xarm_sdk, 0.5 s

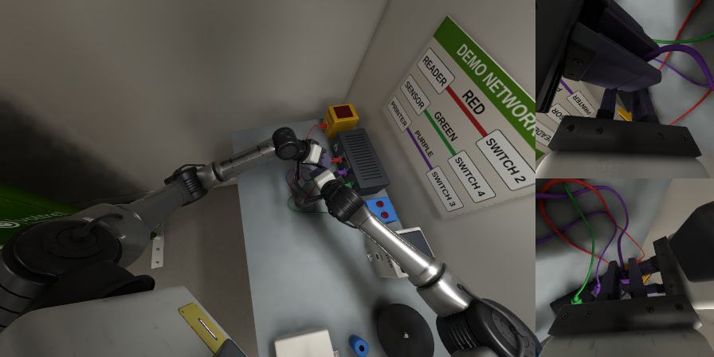R 537 99 108, 45 63 -63, 0 70 71, 15. L 586 110 120, 50 -61 -61, 0 71 -70, 25. Base. Head 40 65. Camera 207 39 709, 32 27 -91, 64 -77 0
right.set_servo_cartesian([537.1, 98.9, 108.5, 131.4, 18.8, 160.2])
right.set_gripper_position(134)
left.set_servo_cartesian([586.3, 110.4, 120.0, -131.1, 20.9, -158.0])
left.set_gripper_position(223)
base.move(0.0, 0.0, 0.0)
head.move(40.0, 64.9)

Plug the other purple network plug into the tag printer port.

right.set_servo_cartesian([528.2, 81.5, 110.2, 134.8, 19.7, 158.5])
right.set_gripper_position(0)
left.set_servo_cartesian([592.3, 133.5, 142.6, -131.8, 21.1, -158.3])
base.move(-0.1, 0.0, 0.0)
head.move(39.9, 64.9)
